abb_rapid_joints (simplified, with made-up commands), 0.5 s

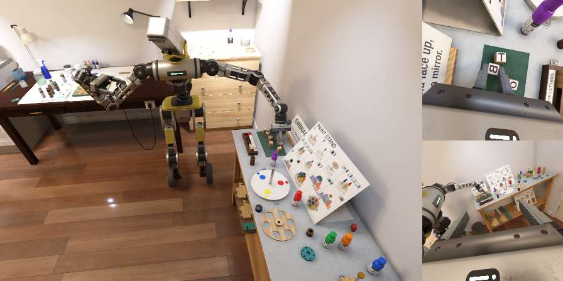R joints 15 48 42 115 -51 96 -26, 317 -304 414, 31 93 -19, 95 -32 -3, 110. L joints 8 76 -20 69 -85 45 -27, 448 601 46, 52 -3 -85, -5 -100 0, 21. Torso joints 449. Base. Camera 1468 98 983, -76 6 -65, 9 100 -2
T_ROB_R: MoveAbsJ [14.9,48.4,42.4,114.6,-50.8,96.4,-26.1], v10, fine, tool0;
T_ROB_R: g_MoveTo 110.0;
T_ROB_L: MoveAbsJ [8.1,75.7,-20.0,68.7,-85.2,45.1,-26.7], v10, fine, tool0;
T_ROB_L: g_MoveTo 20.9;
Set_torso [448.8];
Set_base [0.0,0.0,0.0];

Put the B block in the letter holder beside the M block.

T_ROB_L: MoveAbsJ [-7.1,98.5,-22.6,95.7,-84.7,28.3,1.8], v300, fine, tool0;
T_ROB_L: g_MoveTo 11.9;
